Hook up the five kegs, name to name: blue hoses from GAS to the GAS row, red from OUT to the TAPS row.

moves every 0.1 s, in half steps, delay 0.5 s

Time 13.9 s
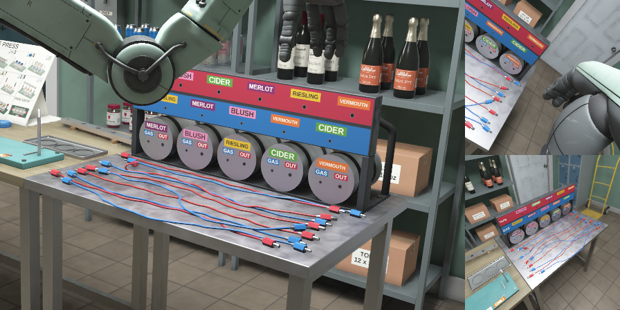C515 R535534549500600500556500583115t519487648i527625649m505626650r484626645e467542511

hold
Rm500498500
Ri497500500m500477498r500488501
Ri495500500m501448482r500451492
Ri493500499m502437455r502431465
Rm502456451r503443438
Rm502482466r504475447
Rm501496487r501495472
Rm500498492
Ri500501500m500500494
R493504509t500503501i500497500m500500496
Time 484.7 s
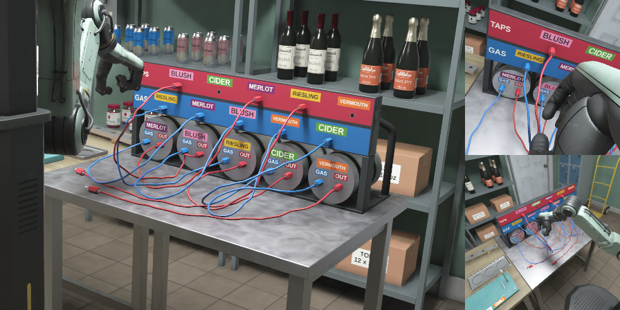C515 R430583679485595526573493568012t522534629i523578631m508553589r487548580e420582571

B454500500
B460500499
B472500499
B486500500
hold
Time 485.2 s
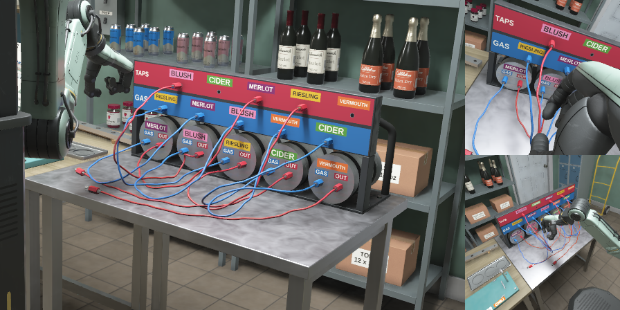C515 R423583668485595526573493568012t522534629i523578631m508553589r487548580e413582560

hold
hold
hold
hold
hold
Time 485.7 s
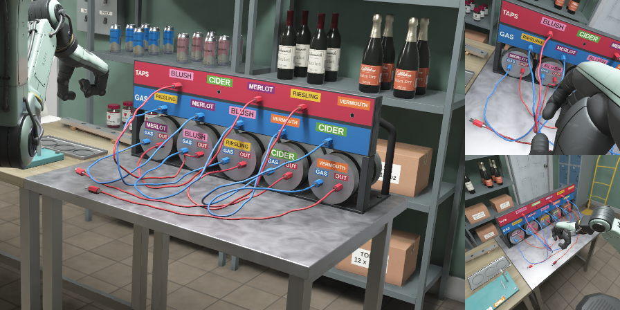C515 R413582651485595526573492568012t522534629i523578631m508553589r487548580e403582544

hold
R502518504498498500500
R502538502496496500500
R500562502496494500500
R500580504494492500500
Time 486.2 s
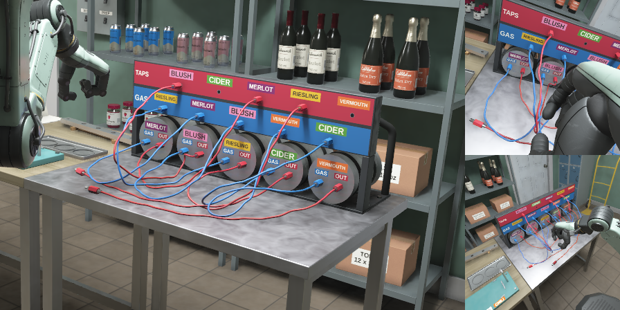C515 R413583652485595526573493568012t522534629i523578631m508553589r487548580e403582544

R502588504492492499500
R504592506492490499500
R504592506494490500500
R508588503496490500500
R514580499498488500500
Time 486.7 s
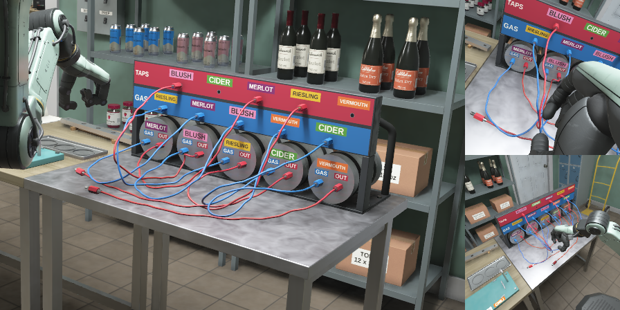C515 R413591653485596523571495570012t522534629i523578631m508553589r487548580e403582541

R524572500500486500500
R530566498500486502500
R532558499502486502500
R530546498504488502500
R524534496502490502500
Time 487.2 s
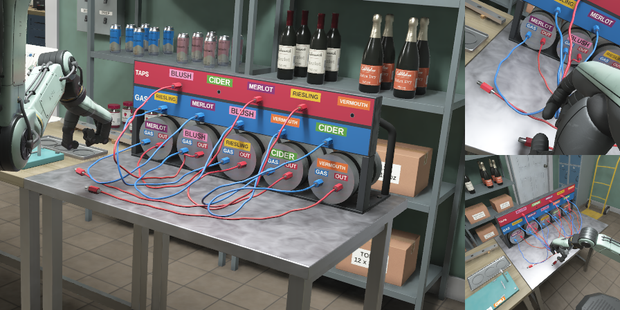C515 R414616654483597515564500577012t522534629i523578631m508553589r487548580e402581536

R514518497
hold
Ri500501499
hold
R500502502
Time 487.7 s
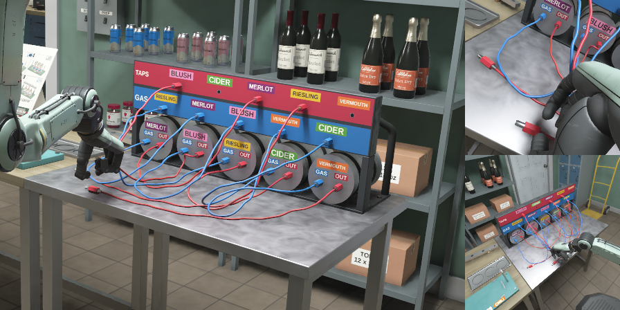C515 R422633653479597512553501585012t522534629i523578631m508553589r487548580e399581535

R499508512500496498500
R496516520500492498500
R496524520500492500500
R499528516500494500500i500500501
R501526508
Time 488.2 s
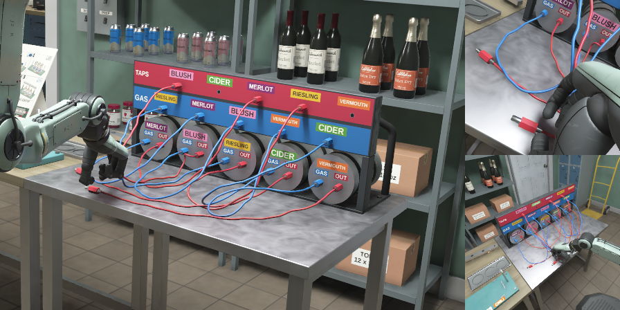C515 R423636653479597512551500586012t522535629i523579630m508553589r487548580e399581535

R500522502i500499501
R500512500i500499500
hold
hold
Rt500501500i500498500
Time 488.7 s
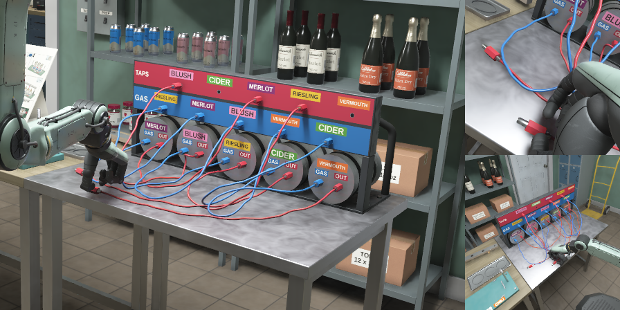C515 R423641657479597511546500589012t522534629i523579631m508553589r487548580e400582539

Rt500505500i501495500
Ri501495500
Ri501495500
Ri500495500
Rt500501500i500495500
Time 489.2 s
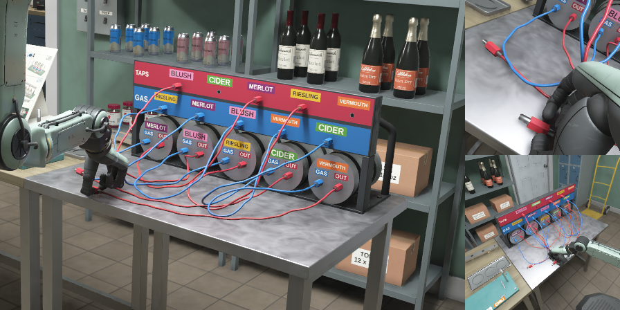C515 R423644657479597511547500589012t522534629i523578631m508553589r487548580e400582540

Rt500497500i500499500
Rt501501498i501497497m500500499r500501499
Ri501497498m500500498r500501497
R500490500t500504499i500496499m500500497
R500478500m500500497r500500497
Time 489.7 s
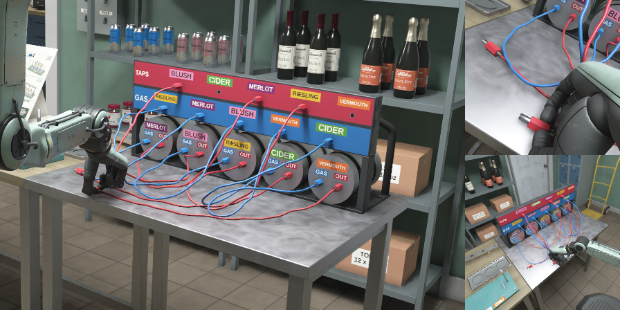C515 R423644657479597511547500589003t522539629i524571631m508553589r487548580e400582540

R500474500
R500478500t501504499i501496498
R500486500
hold
R500500500t500505498i501495498m500500499r500500499
hold
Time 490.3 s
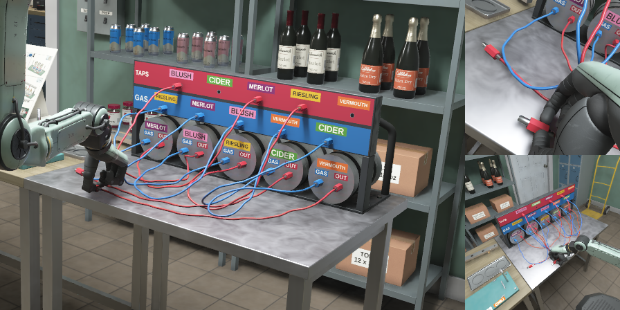C515 R423641657479597511547500588003t522539628i524569631m508553586r487549576e400582540

R500498500t500506498i501494497m500500498r500501498
R498484496500504500500t501507497i501493496m500500498
R497468490500510498500
R493448481498518498500t501508497i501492496m500500498r500500499
R494430477498524498500
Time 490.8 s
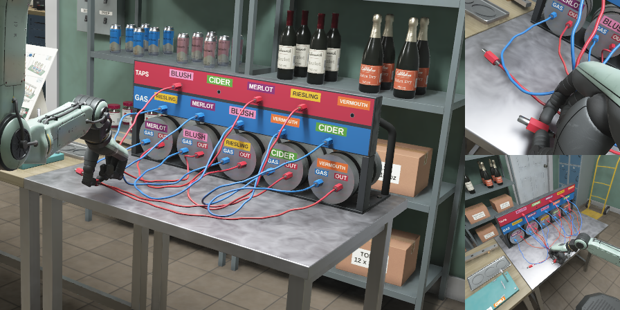C515 R423638657479597511547500589002t523539629i525568631m508553585r487549575e400582540

R500420480498526498500t501509496i502491495m500500498r500500498
R507416485498526500500t501510496i502490494
R517412487500526502500
R525410492502526502500t501511496i502488494m500500499r500501499
R529414494502526504500
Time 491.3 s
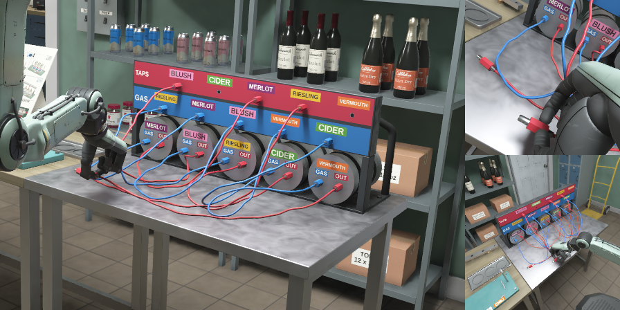C515 R422631655481597512553500585002t523540628i524568631m508553582r487550573e400581537

R526420496502524504500t501512495i503487493m500501498r500501498
R522438498502518502500
R514458497500512500500t501513494i502486492m500501498
R508478499500506500500t501512494i501487492r500500499
Rt501508496i501491494m500500498r500501498
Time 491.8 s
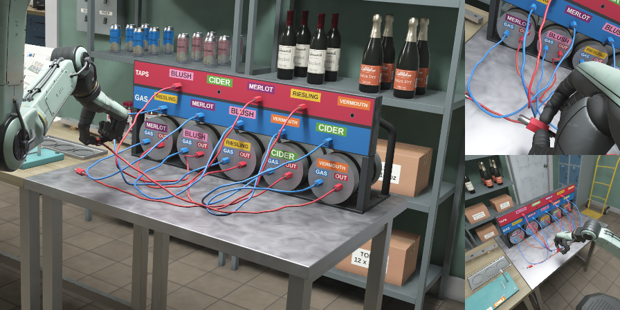C515 R425608651485597518573499569001t523540629i524568631m508553580r487550571e401581537

Rt501506497i502492495
hold
hold
hold
hold
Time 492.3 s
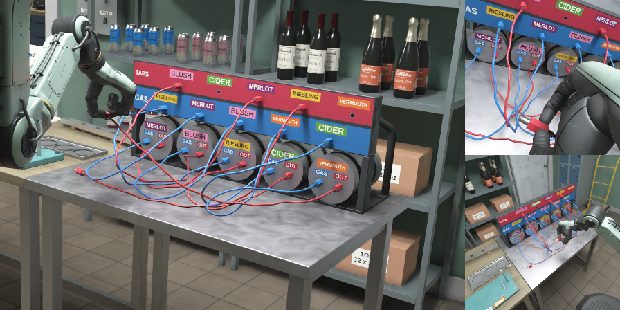C515 R430593650486597522582499557002t522540629i524568632m508554577r487551569e402582544

R518496495500504500500
R539490489500510500500
R564484481500516502500
R582480474502520502500
R595478471502524502500t501508497
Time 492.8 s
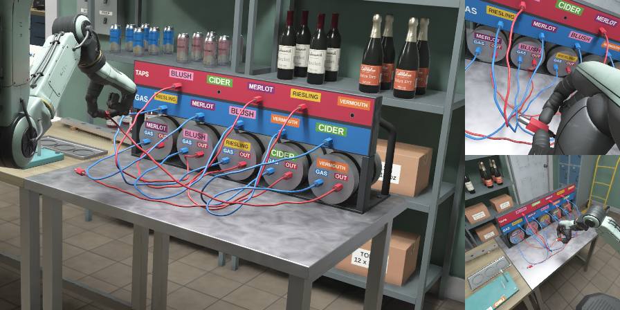C515 R430593650486597522582500557002t522540629i525568632m508554576r487552567e402582544

R601478470502526502500t501509497i501490494
R603480472502528500500t501510496i501489493
R601482472500528500500t501512495i502488492
R601482472500528500500t502513494i503487491
R603484472500528502500t502515493i503485490
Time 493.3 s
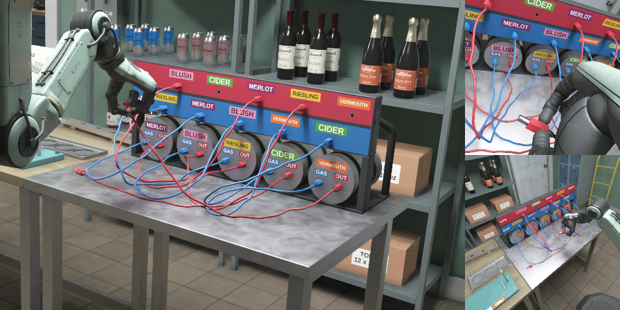C515 R446589646487596524589501546002t523540629i525568632m508554576r487552567e402582547

R605484472502528502500
R603486472502528500500
R603490472502530500500
R602492474502530500500
R604492476502530500500
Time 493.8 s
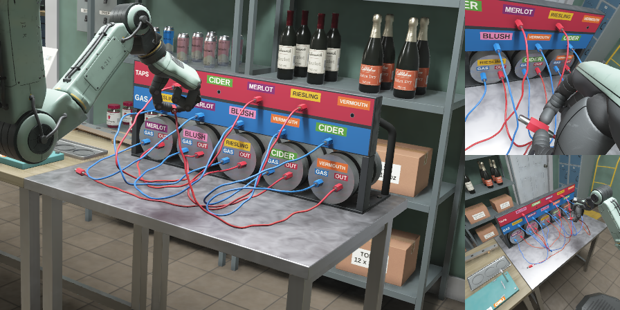C515 R475584638491595529598503521002t523540629i525568631m508554576r487552567e408582556

R606492480502528502500
R607494488502528502500
R607494494502528500500
R606494500504528500500
R606494504504526502500
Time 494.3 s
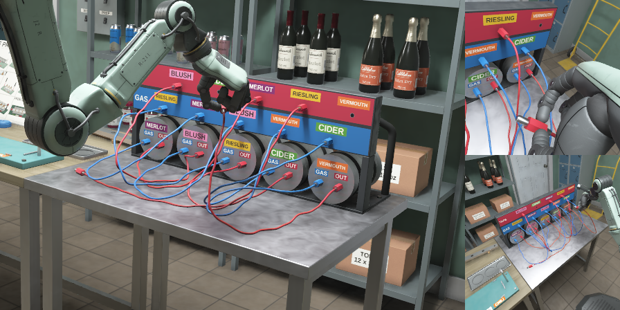C515 R503581631497594533600505495001t523540629i530567631m508554576r487552567e421580565

R605494512504524502500
R605496518504524500500t503515493
R604498526504524500500
R600502534504522500500
R585512543504516500500
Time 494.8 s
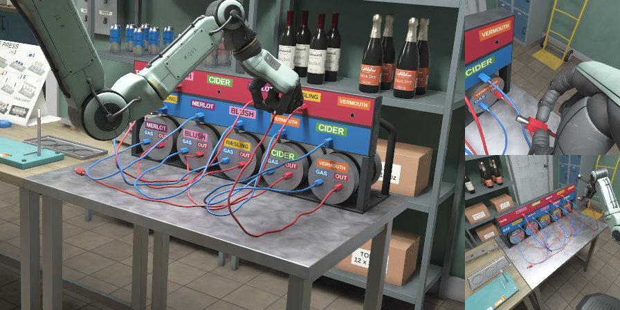C515 R533579628503593536595509470001t523540629i530567631m508554576r487552567e439573573

R568524550504510498500
R549526546502506498500
R529522536
R512514521
hold
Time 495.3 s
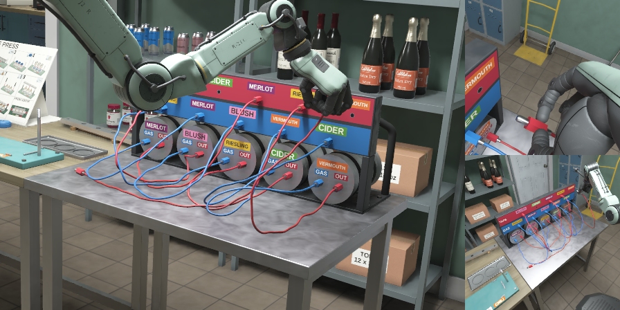C515 R562579635507592538586513451001t523540629i530567631m508554576r487552567e459559583

R500500504t504514493i498486491
Rt503509496i497490494m500500499
R500500502500500498500t502507497i498493496
Ri500493496
hold
